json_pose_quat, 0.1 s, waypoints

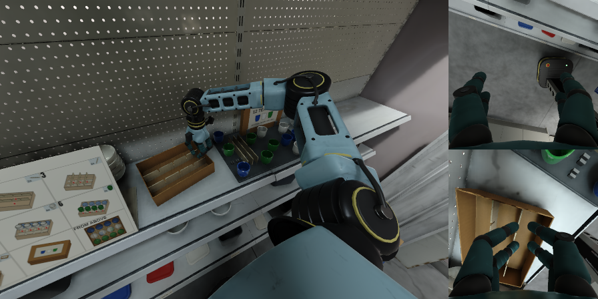R 515 -275 112, 6 1 -100, -97 -22 -7, 12, tips 18 -14 131, 19 14 131, -19 15 131, -19 -15 131. L 342 442 124, 0 0 -100, 0 -100 0, 112, tips 19 66 131, 19 -66 131, -19 -66 131, -19 66 131. Base. Head -42 43. Camera 115 -53 544, 54 -49 -69, -67 -74 0
{"right": {"position": [0.515, -0.275, 0.112], "rotation": [0.025, -0.782, 0.622, -0.021], "gripper": 0.012, "thumb": [0.018, -0.014, 0.131], "index": [0.019, 0.014, 0.131], "middle": [-0.019, 0.015, 0.131], "ring": [-0.019, -0.015, 0.131]}, "left": {"position": [0.342, 0.442, 0.124], "rotation": [0.002, 1.000, 0.000, -0.001], "gripper": 0.112, "thumb": [0.019, 0.066, 0.131], "index": [0.019, -0.066, 0.131], "middle": [-0.019, -0.066, 0.131], "ring": [-0.019, 0.066, 0.131]}, "base": [0.000, 0.000, 0.000], "head": [-0.733, 0.756]}

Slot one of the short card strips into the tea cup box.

{"right": {"position": [0.487, -0.346, 0.117], "rotation": [0.056, -0.874, 0.482, -0.033], "gripper": 0.011, "thumb": [0.018, -0.013, 0.130], "index": [0.019, 0.015, 0.131], "middle": [-0.019, 0.014, 0.131], "ring": [-0.019, -0.014, 0.131]}, "left": {"position": [0.342, 0.441, 0.124], "rotation": [0.000, 1.000, 0.000, 0.000]}, "base": [0.000, 0.001, 0.001], "head": [-0.730, 0.757]}
